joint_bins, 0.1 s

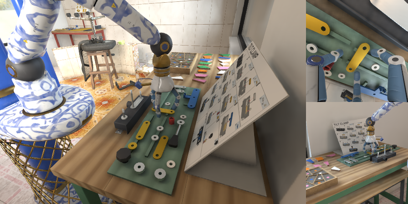R joints 0 40 27 96 -23 50 -52, 524 163 881, 0 -1 -100, 1 100 -1, 77, tips 0 -46 146, 40 23 147, -40 23 147. Torso joints 521. Base. Camera 703 -356 1246, -34 79 -52, 93 36 -6

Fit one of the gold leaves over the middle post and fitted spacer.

128 128 128 128 128 128 128 139 128 128 128 128 128 128 128 128 128 128 128 128 128
